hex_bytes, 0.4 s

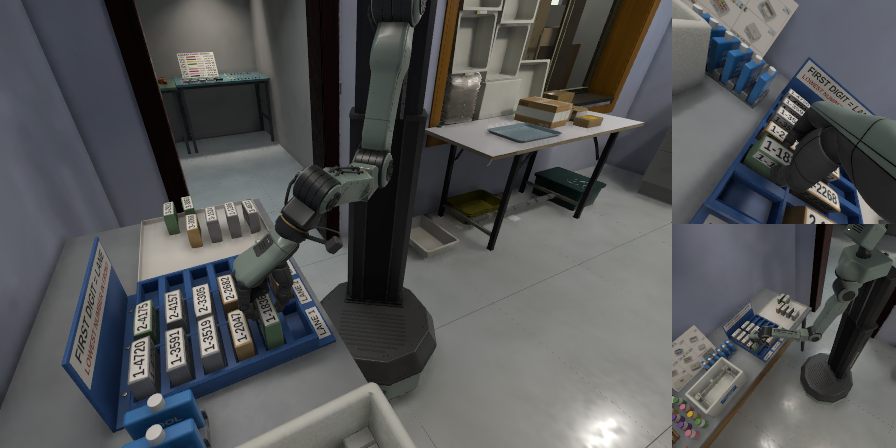R -143 487 451, -2 100 -1, -90 -3 -43, 16, tips 20 32 148, 20 79 150, 9 54 76, -13 51 68. Base. Camera 587, 0 54 84, 100 1 0

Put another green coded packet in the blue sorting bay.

7FD7F78F4800800800FF8800800800800800800800800800800800800800800800
